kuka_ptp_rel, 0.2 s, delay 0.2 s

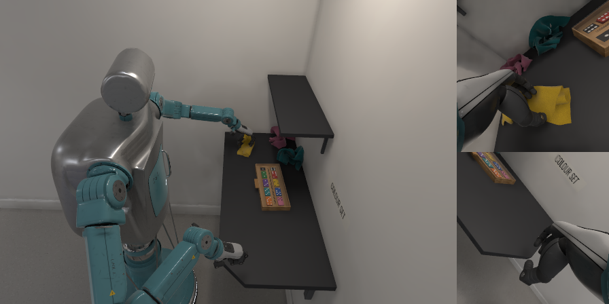R joints 25 57 -44 132 26 -69 47, 402 -216 73, 0 0 -100, 97 25 0, 23, tips 16 21 106, 16 73 108, 6 44 74. L joints 8 57 -6 87 42 -51 26, 476 533 28, 0 0 -100, -95 -32 0, 47, tips 15 -16 124, 21 -78 125, 4 -77 125. Torso joints 309. Base. Camera 384 -734 961, 0 79 -61, 100 2 3

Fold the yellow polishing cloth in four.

R: GRIP(22.8)
L: PTP_REL {A1 0.25, A2 -0.19, A3 -0.20, A4 -0.46, A5 0.00, A6 0.23, A7 -0.26}
L: GRIP(46.4)
